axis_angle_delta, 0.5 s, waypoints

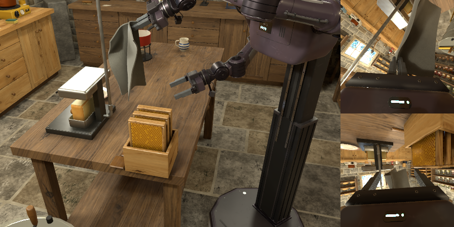R 385 -256 1061, 87 -33 -36, 34 94 -2, 95. L 531 -303 1347, 73 -49 -48, 25 84 -48, 5. Camera 1003 752 1681, -43 -73 -53, -86 51 0

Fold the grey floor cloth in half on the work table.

right position: 0.0 0.0 -0.1; rotation: -0.68 0.15 -0.72 0.2
left position: 0.0 -0.1 0.0; rotation: 0.27 0.02 -0.96 0.4; gripper: 0.3
